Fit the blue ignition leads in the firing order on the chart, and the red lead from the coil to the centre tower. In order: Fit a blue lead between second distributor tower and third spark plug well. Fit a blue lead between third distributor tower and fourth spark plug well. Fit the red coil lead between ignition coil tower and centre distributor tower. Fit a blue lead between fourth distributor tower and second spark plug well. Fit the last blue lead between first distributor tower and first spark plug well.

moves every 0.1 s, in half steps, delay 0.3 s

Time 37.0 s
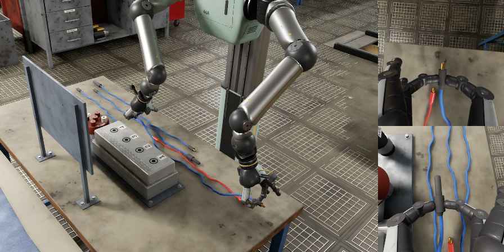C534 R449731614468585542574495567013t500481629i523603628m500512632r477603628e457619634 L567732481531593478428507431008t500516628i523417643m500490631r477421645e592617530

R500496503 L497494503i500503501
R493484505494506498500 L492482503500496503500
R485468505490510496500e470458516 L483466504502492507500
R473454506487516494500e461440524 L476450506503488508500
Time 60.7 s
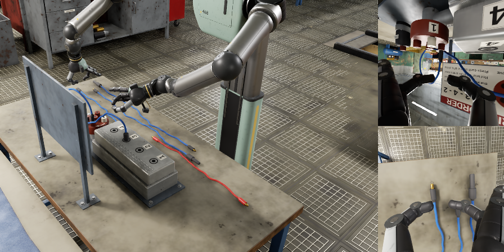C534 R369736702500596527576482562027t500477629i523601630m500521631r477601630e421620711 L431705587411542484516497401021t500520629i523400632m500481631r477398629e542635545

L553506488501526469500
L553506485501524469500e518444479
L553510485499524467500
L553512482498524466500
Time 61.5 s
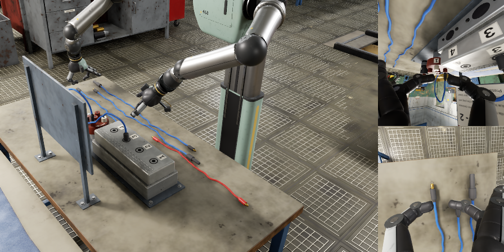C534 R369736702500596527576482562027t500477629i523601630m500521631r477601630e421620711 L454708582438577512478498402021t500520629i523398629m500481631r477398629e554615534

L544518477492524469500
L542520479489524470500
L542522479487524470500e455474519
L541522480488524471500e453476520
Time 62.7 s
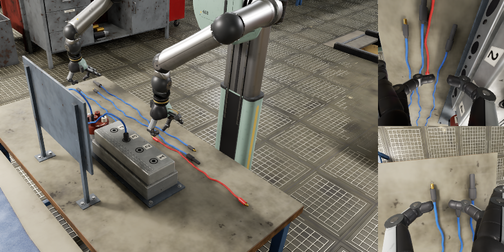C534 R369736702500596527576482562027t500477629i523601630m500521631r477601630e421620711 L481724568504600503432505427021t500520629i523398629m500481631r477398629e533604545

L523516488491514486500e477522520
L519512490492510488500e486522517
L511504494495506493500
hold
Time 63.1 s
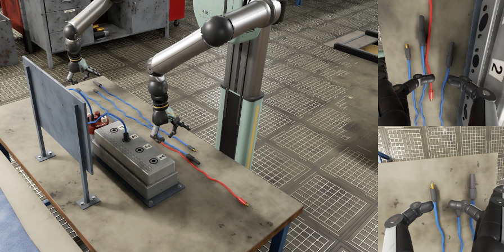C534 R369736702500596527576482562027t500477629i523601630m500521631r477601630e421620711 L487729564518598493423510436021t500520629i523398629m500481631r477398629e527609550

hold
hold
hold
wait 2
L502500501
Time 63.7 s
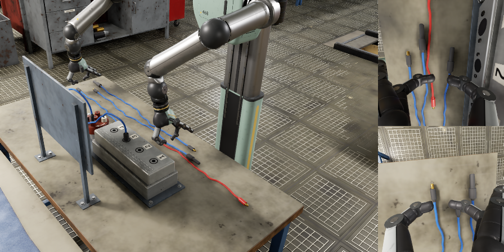C534 R369736702500596527576482562027t500477629i523601630m500521631r477601630e421620711 L488729563521597491422511438021t500520629i523398629m500481631r477398629e525610551

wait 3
Lt500503500m500497500
Lt500507500m500493500
Lt500510500m500490500
Lt500512500m500489500
Lt500512505m500488505
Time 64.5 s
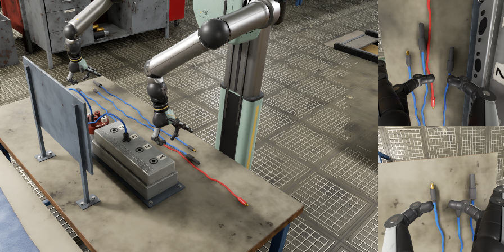C534 R369736702500596527576482562027t500477629i523601630m500521631r477601630e421620711 L488730564521597491422511438026t500523629i523398629m500479631r477398629e525610551

Lt500512510m500488510
Lt500511513m500491512
Lt500508510m500493509
hold
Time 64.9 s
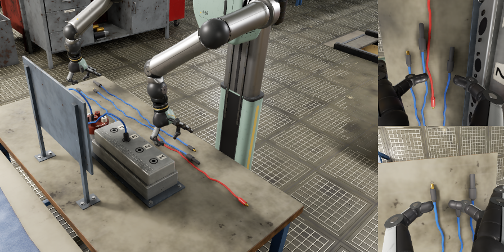C534 R369736702500596527576482562027t500477629i523601630m500521631r477601630e421620711 L488730564521597491422511438054t500536633i523398629m500464636r477398629e525610551

hold
hold
hold
hold
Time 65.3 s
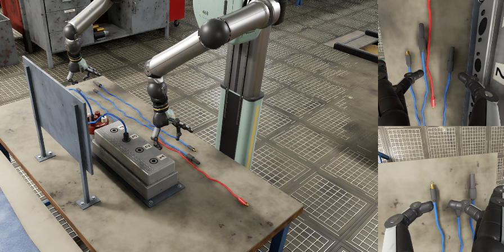C534 R369736702500596527576482562027t500477629i523601630m500521631r477601630e421620711 L488730564521597491422511438070t500545644i523398629m500457645r477398629e525610551

Lt500500499
hold
hold
hold
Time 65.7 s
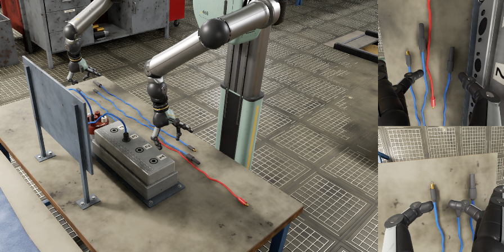C534 R369736702500596527576482562027t500477629i523601630m500521631r477601630e421620711 L488730564521597491422511438070t500545643i523398629m500457645r477398629e525610551

hold
L506520502
L509540502499500502500
L509552502e498554509
L506552500e503554508
L506544500e498542511
L504530501
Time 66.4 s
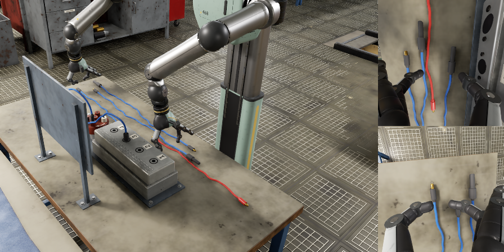C534 R369736702500596527576482562027t500477629i523601630m500521631r477601630e421620711 L488735564521597490422511438070t500545643i523398629m500457645r477398629e525616552

L504514501
L503502500
Lt500500501
hold
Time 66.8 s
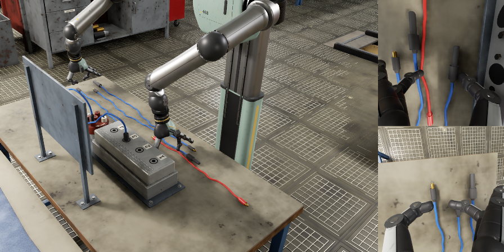C534 R369736702500596527576482562027t500477629i523601630m500521631r477601630e421620711 L489744564521597490422510438070t500544643i523398629m500457645r477398629e525622553

L504502501500500500500t500498498m500502498
L509502508t500495493m500505493
L514500515t500492489m500508489e503512500
L518498519t500490488m500509488e510516495
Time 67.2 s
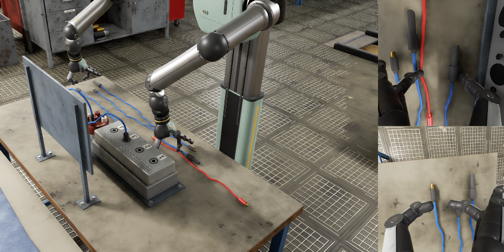C534 R369736702500596527576482562027t500477629i523601630m500521631r477601630e421620711 L489744564520597490422510438069t500544643i523398629m500458645r477398629e525622553

L520498520t500491491m500510492e508518497
L518498521t500493495m500510496
L515496519m500503499
L514488515t500497500m500503500
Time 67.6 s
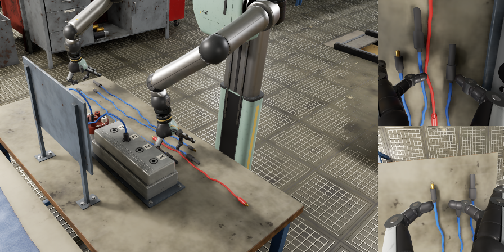C534 R369736702500596527576482562027t500477629i523601630m500521631r477601630e421620711 L492744568521597490422510438047t500533631i523398629m500469632r477398629e527625552

L509476508t500500503m500501500
L503468500495500496500t500502504i500502502m500510497r500502502
L497466492489502491500t500498499i500504503m500510497r500505504
L494476489483504483500t500497498i500499500m500501500r500499500e449486546
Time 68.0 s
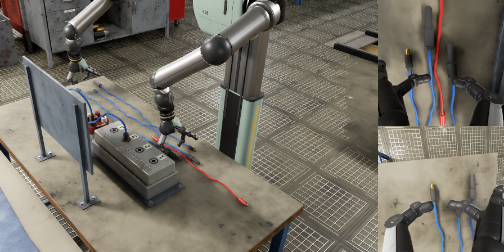C534 R369736702500596527576482562027t500477629i523601630m500521631r477601630e421620711 L494742571521597490422510438037t500529629i523398629m500474631r477398629e528624551

L495488490479504479500t500495499m500496502e439498564
L494490489476504479500t500497500m500495502e436508574
L495492488476504479500e442508579
L496492489479504482500e446508580
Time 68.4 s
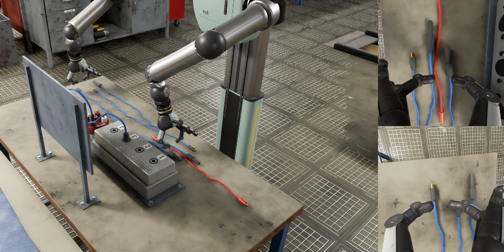C534 R369736702500596527576482562027t500477629i523601630m500521631r477601630e421620711 L493737569531593479422512439030t500527629i523398629m500479630r477399630e520621559

L499492492482502484500e457508574
L499494492485502487500e469514563
L500496494489502491500
L501496498494502495500
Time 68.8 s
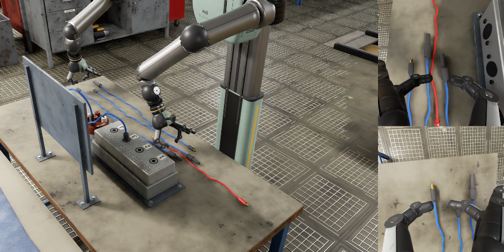C534 R369736702500596527576483562027t500477629i523601630m500521631r477601630e421619711 L492735567542583464422513438031t500526629i523397629m500477631r477398629e509622574

L503498500
hold
hold
R500516500500498500500 L506508500500494500500
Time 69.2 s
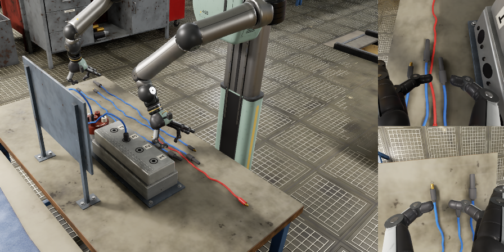C534 R369736702500596527576482562027t500477629i523601630m500521631r477601630e421619711 L491734566546579459422513439031t500526629i523397629m500477631r477398629e506624580

R496534499500496500500 L507518501500488500500
R496546499e511556460 L506528500500482500500
R497546497500498500500e517558462 L507534501501480498500
R502538501500498500500e516548466 L508536499500484500500
R503524500 L508536499500488500500
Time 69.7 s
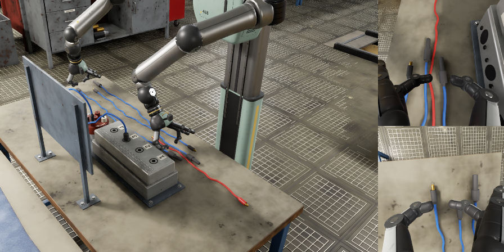C534 R368741702500596527575482564027t500477629i523601630m500521631r477601630e422626706 L492737566548579462426514434031t500526629i523397629m500477631r477398629e507629582

R504510501 L506530500
L506522500
L503510500
L504504501
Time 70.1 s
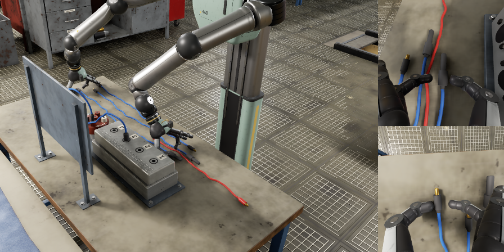C534 R367749701500596527574482564026t500477629i523601630m500521631r477602630e424633702 L492745566553579469434515426031t500526629i523397629m500477631r477398629e508639589

Rr500502498
hold
Rt500501501m500498500r500501499 Lt500499501m500502500
R504496501t500504501m500495500 L507502504t500496501m500505500
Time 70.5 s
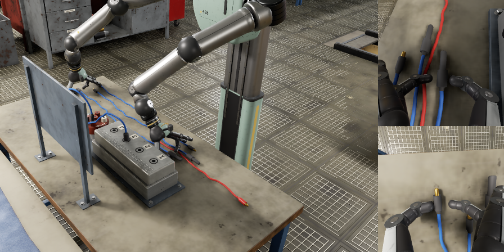C534 R367749702500596527574482564026t500477629i523601630m500521631r477602630e424633702 L492747566553579468434514426030t500525628i523397629m500477631r477398629e508640590

Rm500495500 Lt500496501m500505500
R504496501t500504500m500495500 Lm500505500
Rt500503500m500495500 L507500504t500497501m500505500
Rt500503500m500495500 Lm500505500
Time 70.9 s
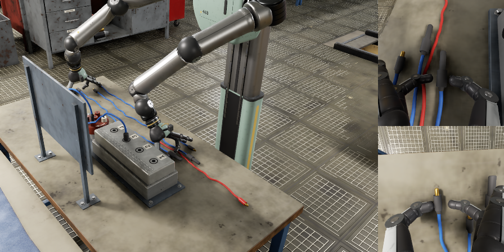C534 R367749702500596527574482564022t500479629i523601630m500519631r477602630e424633702 L492747566552579468434514426025t500522628i523397629m500480631r477397629e508640590

Rt500503500m500495500 Lt500497501m500505500
Rt500498500m500495500 Lt500501500m500501499
Rm500494500 Lt500493497i500503503m500513493r500503503
Rt500504497i500501499m500494496r500501499 Lt500486492i500506505m500524484r500506505
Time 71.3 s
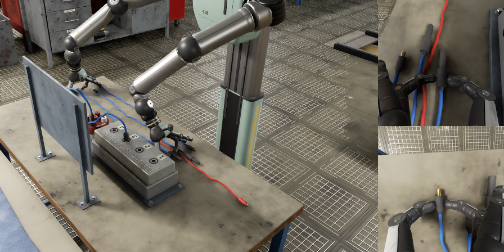C534 R367749702500596527574482564013t500483629i523601630m500513631r477601630e424633702 L492747566552579468434514426017t500520629i523397629m500485631r477397629e508640590

Rt500513493i500498501m500484489r500498502 Lt500481488i500506505m500529477
Rt500520487i500495504m500477480r500495504 Lt500481488i500506505m500529478r500506505
Rt500520487i500493505m500474478r500493506 Li500506505r500506505
Rt500521486i500495504m500472477r500493506 Li500506505r500506505
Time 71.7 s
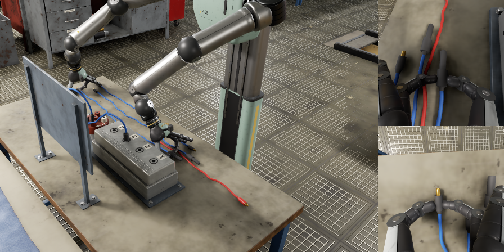C534 R367748702500596527574482564009t500482629i523601631m500509630r477601631e424633702 L492748566553579468434514426014t500519628i523401632m500487630r477400631e508640590

Ri500497502 Lt500480488i500507505m500530477r500506505
Ri500499501r500492506
Rm500471476r500493505 Lr500507505
Ri500498501 Li500502501m500531476r500508506
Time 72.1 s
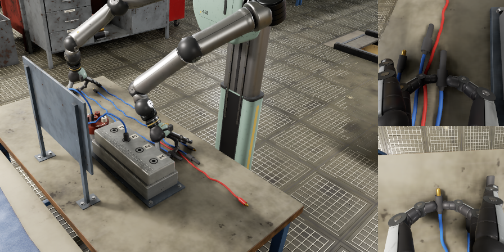C534 R367748702500596527574482564007t500484629i523590639m500509631r477597634e424633701 L492747566553579469434515426014t500518628i523407638m500487630r477402633e508640590

hold
Li500502501
R504500501i500497502r500498501 L506500500i500503502
R504492501i500496502r500498501 L506492500
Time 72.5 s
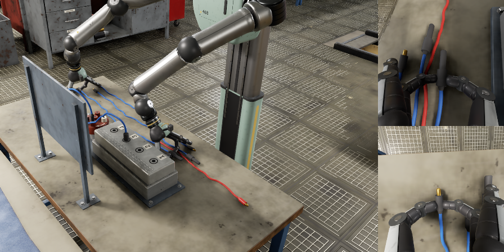C534 R367748701501596527575481564007t500485629i523589640m500510631r477592638e424633701 L492747567553579469435515426013t500518628i523412641m500487631r477403634e508640590

R506480500 L503480500
R505466497 L500464503
R508454494i500497501m500471475 L499454504t500482490m500527480r500504503
R512446489 L496446507t500486492i500502501m500523485r500505503
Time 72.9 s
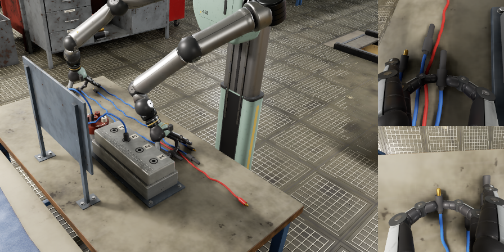C534 R367747701501596527574481564007t500485629i523585642m500510631r477587641e423631703 L492746567553579469435515426013t500518628i523415642m500487631r477406637e507638588

R515444489i500496502 L494446510t500489495m500518490e490454494
R515450489i500496502 L494450510t500490495i500501500m500517490r500501501e485458502
R512460492 L495460509e490468505
R508476494500500500500 L499478504i500501500r500495497e495486506
